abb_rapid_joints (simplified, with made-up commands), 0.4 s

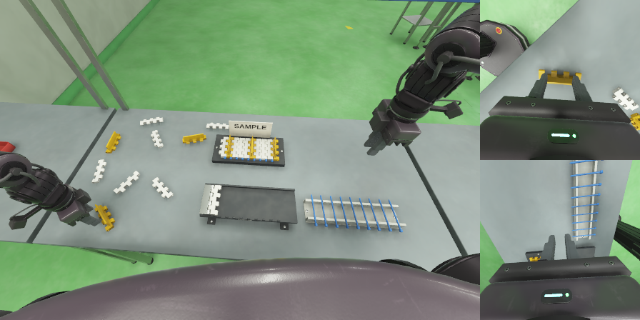R joints 147 68 -147 108 -83 17 41, 422 -399 247, -1 0 -100, -99 17 0, 19. L joints 100 85 -125 103 -65 -4 -125, 365 456 56, -1 0 -100, 78 63 0, 50. Torso joints 805. Base. Camera 126 -6 664, 56 -5 -83, -8 -100 0
T_ROB_R: MoveAbsJ [146.9,68.1,-146.7,107.8,-82.8,16.6,40.8], v10, fine, tool0;
T_ROB_R: g_MoveTo 19.1;
T_ROB_L: MoveAbsJ [99.6,85.3,-124.6,102.6,-65.5,-4.4,-124.8], v10, fine, tool0;
T_ROB_L: g_MoveTo 49.7;
Set_torso [804.9];
Set_base [0.0,0.0,0.0];

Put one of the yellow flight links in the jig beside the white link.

T_ROB_R: MoveAbsJ [146.8,68.0,-146.7,107.7,-82.8,16.6,40.8], v10, fine, tool0;
T_ROB_L: MoveAbsJ [96.6,84.0,-125.8,100.9,-60.7,-4.6,-125.5], v60, fine, tool0;
